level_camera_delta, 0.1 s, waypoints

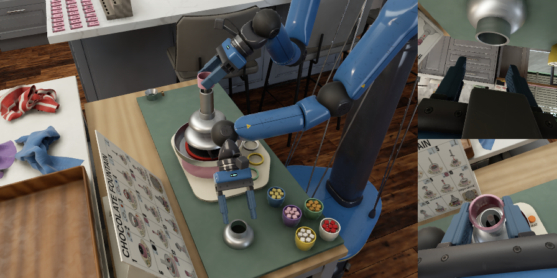R -26 498 860, -75 64 -14, -18 0 98, 46. L 56 730 551, 14 64 -75, 98 0 19, 63. Base. Camera 835, -2 64 76, 100 3 0

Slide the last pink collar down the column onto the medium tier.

R500510500500500500490 L500520500502500500500 B500500500
